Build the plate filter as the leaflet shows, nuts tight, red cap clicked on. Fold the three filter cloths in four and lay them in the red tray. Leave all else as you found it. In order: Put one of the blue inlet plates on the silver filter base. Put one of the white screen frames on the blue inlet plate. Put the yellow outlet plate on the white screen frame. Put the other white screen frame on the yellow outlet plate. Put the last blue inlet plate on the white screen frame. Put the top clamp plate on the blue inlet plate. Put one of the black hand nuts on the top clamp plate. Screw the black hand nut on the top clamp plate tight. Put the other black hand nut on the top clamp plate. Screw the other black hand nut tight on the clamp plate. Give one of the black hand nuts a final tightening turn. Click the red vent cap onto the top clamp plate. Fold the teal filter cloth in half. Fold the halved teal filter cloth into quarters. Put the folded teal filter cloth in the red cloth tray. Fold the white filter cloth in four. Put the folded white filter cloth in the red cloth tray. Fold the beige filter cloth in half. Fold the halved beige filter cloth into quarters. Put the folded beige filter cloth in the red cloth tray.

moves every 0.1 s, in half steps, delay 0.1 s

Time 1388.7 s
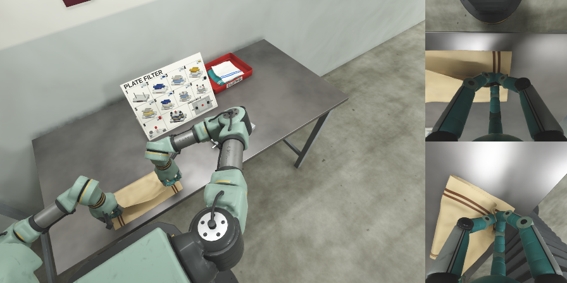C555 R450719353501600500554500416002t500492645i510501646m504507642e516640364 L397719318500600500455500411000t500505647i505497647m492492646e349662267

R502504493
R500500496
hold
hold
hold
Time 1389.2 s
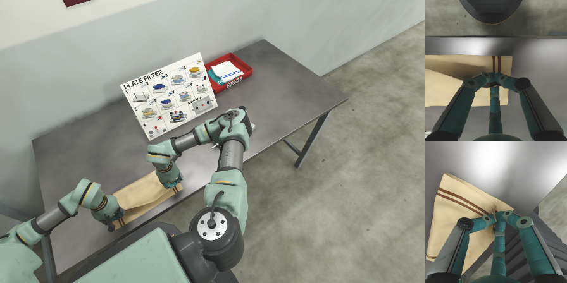C555 R450720352500600500554500416002t500492645i510501646m504507642e516641364 L398720317500600500455500411000t500505647i505497647m492492646e349662266

L499498498
L498498501
hold
hold
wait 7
R504502494508500505500 L502504495506508504500
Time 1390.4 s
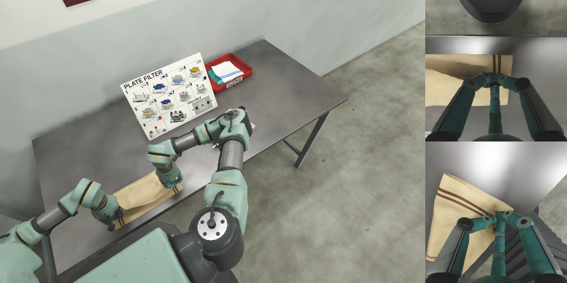C555 R450720352500600500554500416002t500492645i510501646m504507642e516641364 L397720317500600500455500411000t500505647i505497647m492492646e349662267

R508508493515498511500 L503508492511514507500
R511512489521498516500 L504512488514522510500
R510512488523500517500 L506512487515522511500
R508512486523500515500 L506512487515522511500
R505510485522500513500 L507510489515520511500
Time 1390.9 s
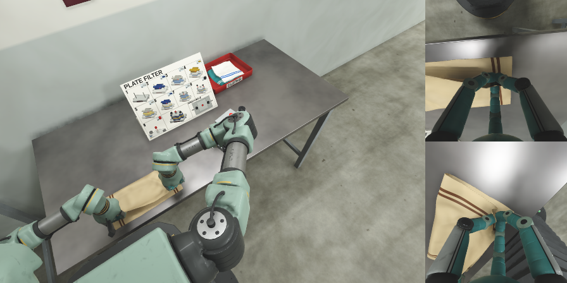C555 R451722351493599510554513417002t500492645i510501646m504507642e520643363 L398722316495600507446503416000t500505647i505497647m491492646e348663265

R504508488519500512500 L507508489512518508500
R505504490514500510500 L505506490509514507500e496492501
R503502492509500507500 L503504492506510504500e495490504
R502500495506500504500 L500500494
hold
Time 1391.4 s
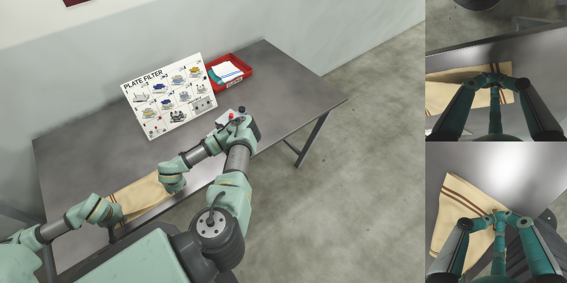C555 R452724350486597521553525419002t500492645i510501646m504507642e523646361 L399724315491599515437506422000t500505647i505497647m491492646e348662265

hold
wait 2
R500496496i463483466m526479470 L501496497
R502496493t500521485i469486474m520483478 L502496495t500477482i470518471m529520474
R506494487t500501496i490498491m499496495 L507496489t500499494i493505490m508508491
R511494483t500480501i513511500m476509503 L511494483t500519500i517491499m486495500
